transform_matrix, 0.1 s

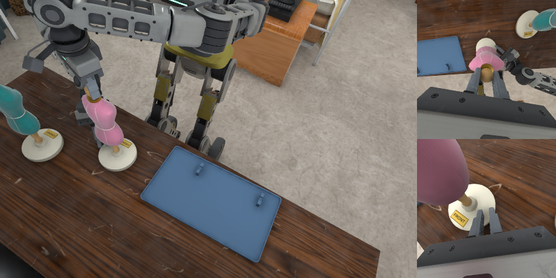R 503 -68 36, 51 46 -73, 68 -73 0, 13. L 505 -14 320, 0 0 -100, -38 -93 0, 26. Base. Camera 794 389 794, -52 -17 -84, -43 90 8
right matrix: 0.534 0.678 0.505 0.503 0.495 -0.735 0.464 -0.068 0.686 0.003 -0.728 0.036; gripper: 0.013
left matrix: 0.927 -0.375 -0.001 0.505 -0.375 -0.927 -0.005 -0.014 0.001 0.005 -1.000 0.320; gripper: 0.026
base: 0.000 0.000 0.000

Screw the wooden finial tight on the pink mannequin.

right matrix: 0.542 0.676 0.499 0.503 0.499 -0.737 0.457 -0.068 0.676 0.001 -0.737 0.028
left matrix: 0.911 -0.413 -0.001 0.506 -0.413 -0.911 -0.005 -0.014 0.001 0.005 -1.000 0.319; gripper: 0.000
